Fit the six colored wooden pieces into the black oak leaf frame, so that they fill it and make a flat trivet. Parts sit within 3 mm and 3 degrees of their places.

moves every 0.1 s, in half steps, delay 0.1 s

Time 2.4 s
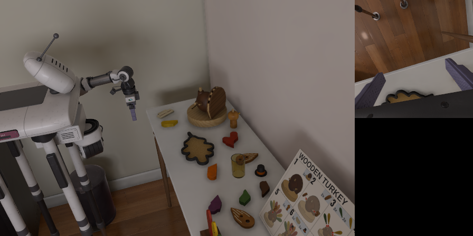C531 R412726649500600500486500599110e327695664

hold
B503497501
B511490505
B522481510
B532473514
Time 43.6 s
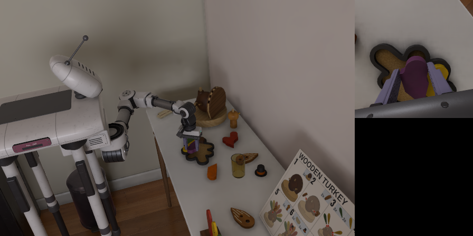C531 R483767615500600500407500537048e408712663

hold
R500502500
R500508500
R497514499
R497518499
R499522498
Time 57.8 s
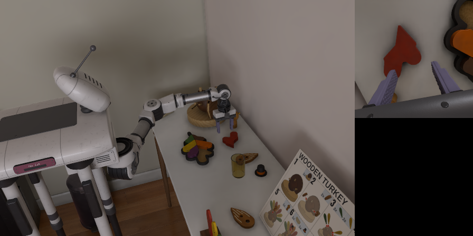C531 R531763645500600498402499479063e442711627

R554530522502552499500
R533534513502534499500
R514528508502518499500
hold
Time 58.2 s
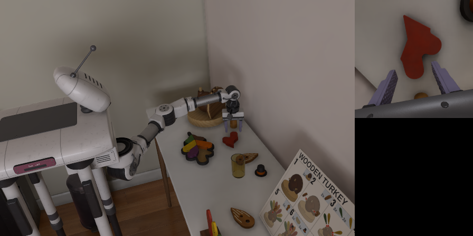C531 R541769649500600499401500512063e456716621

hold
R500500500
hold
R500506500
R497514499500498500500
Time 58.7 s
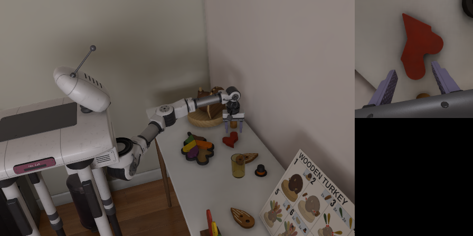C531 R541769650500600499401500513063e457717621

R497524499
R500528500
R500526500500500500460
R500520500500500500460
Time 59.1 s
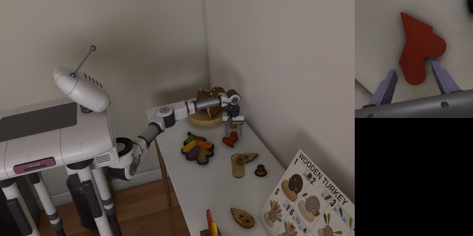C531 R541774650500600499401500512063e456720621

R500514500500500500460
hold
R500502500500500500460
R500498500500500500460
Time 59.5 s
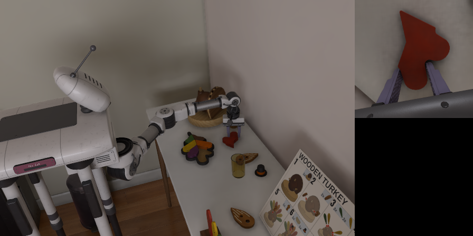C531 R541777650500600499401500512041e456721622

R500498500500500500490
R500500500500500500490
R500500500500500500490
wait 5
R500482500e496484498
R497464499500504500500e499474498
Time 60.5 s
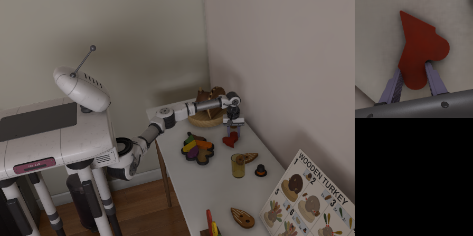C531 R541777649500600499401500512040e456720622

R491450492500522500500
R482448485500544500500
R474454478500560500500
R467464471498568501500
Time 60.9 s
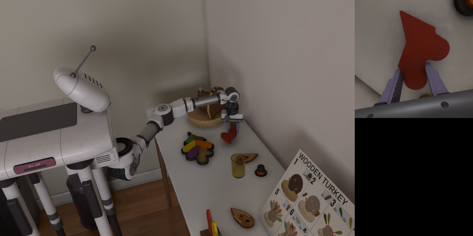C531 R539767647501600500406500533040e451715623

R461476465498570501500e452484521
R460484463498570501500e451486519
R457488462498572501500e453490518
R457492462498572501500e452496516
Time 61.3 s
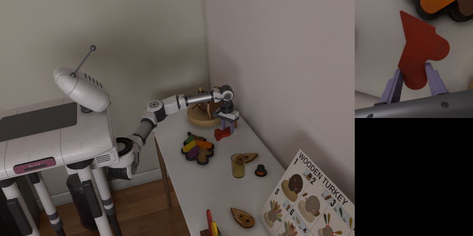C531 R532762641500600500429500570040e443713627

R456496461498572501500e449498516
R456498461498570501500
R456498461498570501500
R456498463500572500500
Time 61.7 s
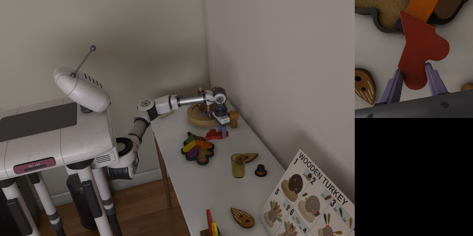C531 R523761633501600500473500596040e433712630

R456498463500572500500e459502510
R456498461499572503500e463502508
R456498461499572503500e465504507
R456498461498572501500e465508507
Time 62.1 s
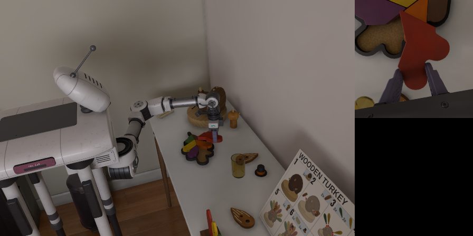C531 R514761625500600500525500597040e425713632

R457500462500570500500e466508506
R456500461500570500500e466512506
R456504461500572500500e468514505
R457506462498570501500e470514504
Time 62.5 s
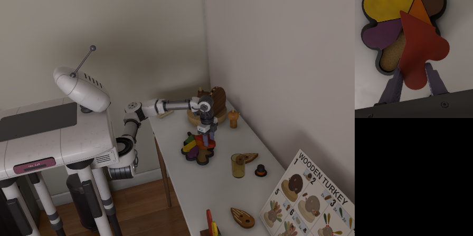C531 R505761616501600501569499572040e417715633

R462510466499566503500e474514503
R467516471501558502500
R476522479500542500500
R486524487500526500500
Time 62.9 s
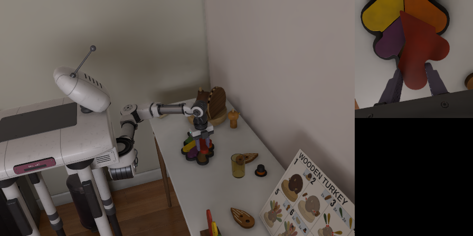C531 R497763609500600501595500532040e412719634

R494516494
hold
hold
hold
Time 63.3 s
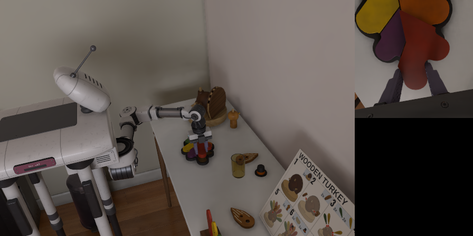C531 R495767607500600501598500521040e410721634

R498508501
R497516502
R497520502
R498520501
R500522500
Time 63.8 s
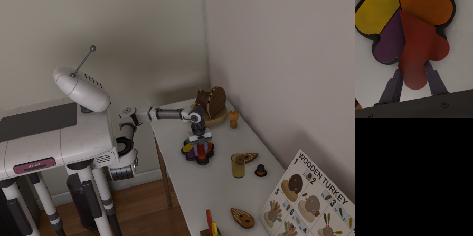C531 R494769608500600501598500521040e409723635

R500522500
R500520500497500499500
R500516500e496506500
R500512500500500500500
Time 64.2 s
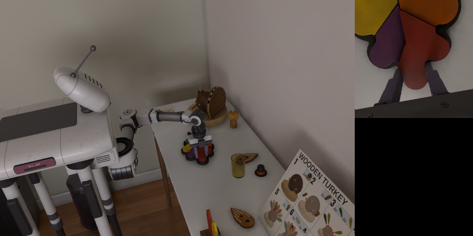C531 R494774608500600500598499521040e409726635

R498508501
hold
hold
R500502500500500500510
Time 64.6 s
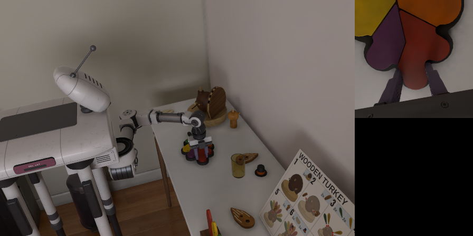C531 R494776608501600500598499521040e409726635

R500502500501500502508
hold
hold
R498502501500500500500
hold
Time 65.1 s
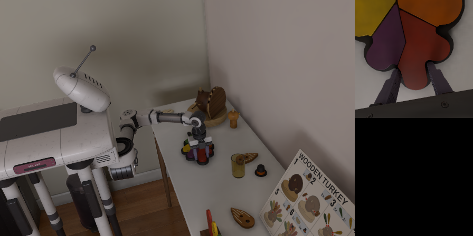C531 R494776608500600500598500521048e409726635

R500488500
R500472500
R499448510500500500540
R496428525500500500540e492464498
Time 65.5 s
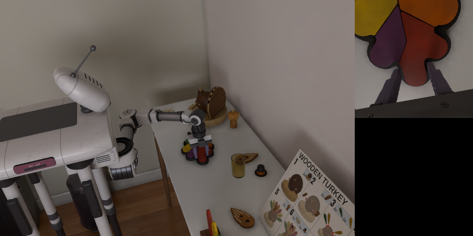C531 R494772608501600500598499521048e409725635

R495418547500500500540e486458496
R492418567501500502540e477438492
R490422582501500502540e475432489
R488426590500500500540e480444489
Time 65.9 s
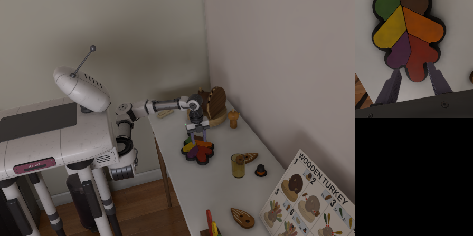C531 R493755619500600500598500521048e406716634

R488436590500500500540e483462491
R487444586500500500537e488450486
R489454569e495452487
R492466551e499470491
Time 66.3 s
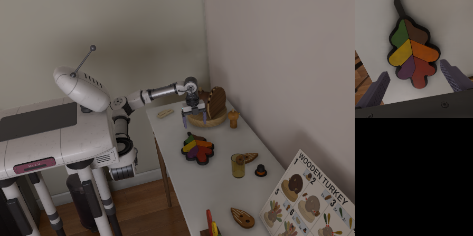C531 R490742637501600500598499521099e403705631

R496480530e503492498
Re502498499
R501498502
R500500500
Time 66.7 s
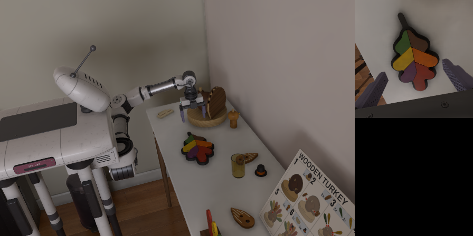C531 R489738642501600500598499520100e402701630

hold
hold
hold
hold
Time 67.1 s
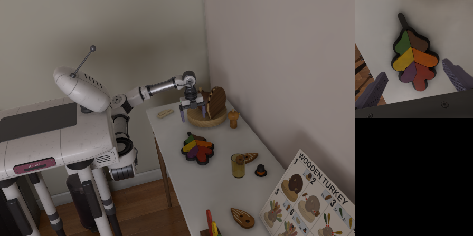C531 R489738642501600500598499520100e402701630

hold
hold
hold
hold
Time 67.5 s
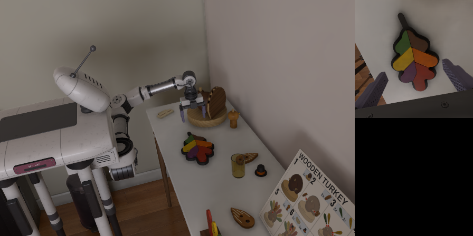C531 R489738642501600500598499520100e402701630

done
